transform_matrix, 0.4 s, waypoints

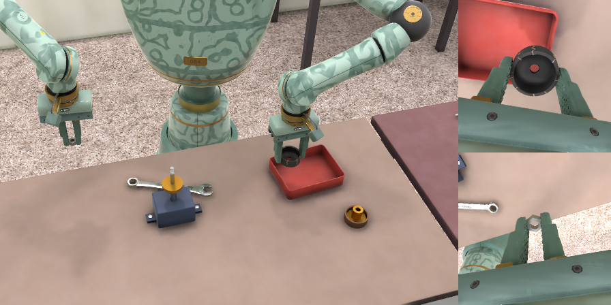R 414 -259 209, 0 0 -100, 21 -98 0, 16. L 320 247 102, 1 1 -100, 33 -94 0, 53. Base. Camera 1446 101 1192, -72 0 -70, -4 100 3
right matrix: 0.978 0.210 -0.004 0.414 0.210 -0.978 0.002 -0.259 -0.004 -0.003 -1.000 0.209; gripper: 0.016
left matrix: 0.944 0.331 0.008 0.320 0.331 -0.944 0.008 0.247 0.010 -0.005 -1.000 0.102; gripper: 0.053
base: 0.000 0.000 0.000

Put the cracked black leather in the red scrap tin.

right gripper: 0.000
left matrix: 0.944 0.331 0.006 0.297 0.331 -0.944 0.011 0.297 0.010 -0.008 -1.000 0.079; gripper: 0.051
